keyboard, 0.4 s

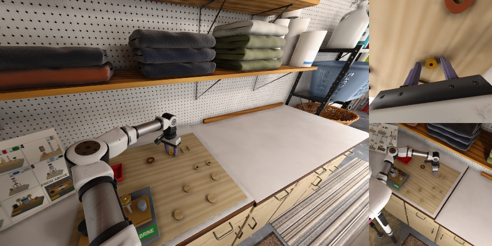R -80 531 549, 0 100 0, -87 0 50, 50. Base. Camera 556, 0 51 86, 100 0 0

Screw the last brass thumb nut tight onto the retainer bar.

> x37
